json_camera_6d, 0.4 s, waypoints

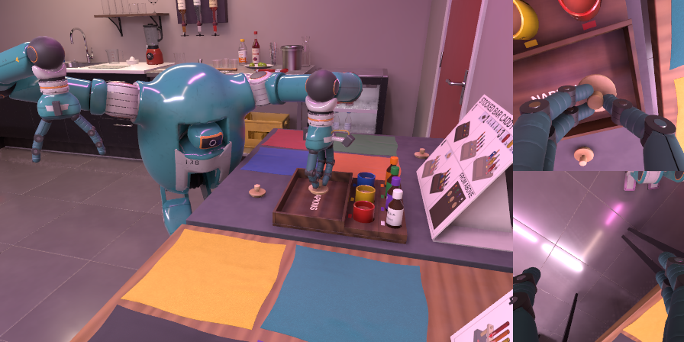R -463 -47 908, 3 92 38, 93 -16 33, 126, tips 0 -75 146, 12 74 147, -12 74 147. L 154 25 916, 3 92 38, -59 32 -74, 7, tips 0 12 145, 12 -14 146, -12 -11 146. Base. Camera 485, -2 -92 -38
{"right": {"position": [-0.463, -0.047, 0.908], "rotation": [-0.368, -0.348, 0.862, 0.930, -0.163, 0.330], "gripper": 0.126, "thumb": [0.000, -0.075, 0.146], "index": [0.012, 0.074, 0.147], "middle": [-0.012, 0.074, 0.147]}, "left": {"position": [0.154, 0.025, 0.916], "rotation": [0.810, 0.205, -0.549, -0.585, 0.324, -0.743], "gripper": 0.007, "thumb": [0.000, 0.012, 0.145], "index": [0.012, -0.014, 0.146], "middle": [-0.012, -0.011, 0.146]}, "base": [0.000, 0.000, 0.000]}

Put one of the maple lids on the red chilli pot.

{"right": {"position": [-0.463, -0.047, 0.908], "rotation": [-0.368, -0.349, 0.862, 0.930, -0.163, 0.331], "gripper": 0.126, "thumb": [0.000, -0.075, 0.146], "index": [0.012, 0.074, 0.147], "middle": [-0.012, 0.074, 0.147]}, "left": {"position": [0.221, 0.027, 0.899], "rotation": [0.832, 0.190, -0.520, -0.553, 0.331, -0.764], "gripper": 0.000, "thumb": [0.000, 0.003, 0.141], "index": [0.012, -0.006, 0.144], "middle": [-0.012, -0.005, 0.144]}, "base": [0.000, 0.000, 0.000]}
